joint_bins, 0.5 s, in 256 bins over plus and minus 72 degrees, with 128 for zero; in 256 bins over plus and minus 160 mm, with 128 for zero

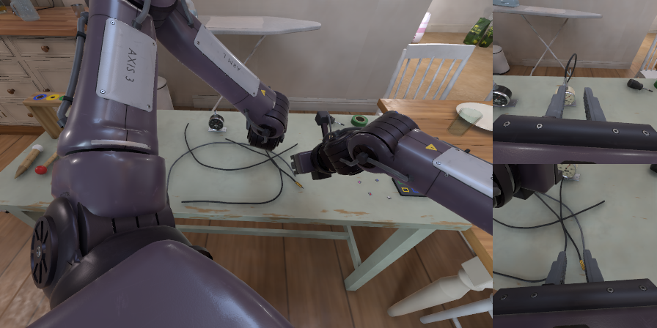R joints 96 -7 -98 75 -46 -6 -71, 500 273 107, 28 57 -78, 90 -44 0, 26. L joints -40 139 10 116 -49 -55 -170, 565 462 150, 73 60 -32, 63 -77 0, 28. Torso joints 614. Camera 109 63 546, 46 51 -72, 74 -67 0

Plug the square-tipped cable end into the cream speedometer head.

done
